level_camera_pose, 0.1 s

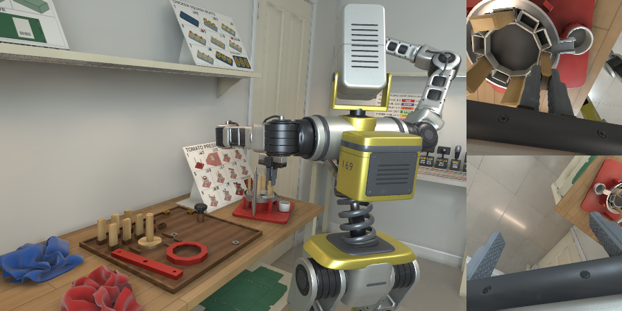R 503 4 1338, 0 100 0, -97 0 -26, 110. L 177 383 1376, 0 100 0, 81 0 -59, 11. Base. Camera 522, 1 20 98, 100 -4 0
R626501585500600500403500474110 L544596594500600500581500441011 B500500500

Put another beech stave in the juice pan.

L544596594500600499581500441026
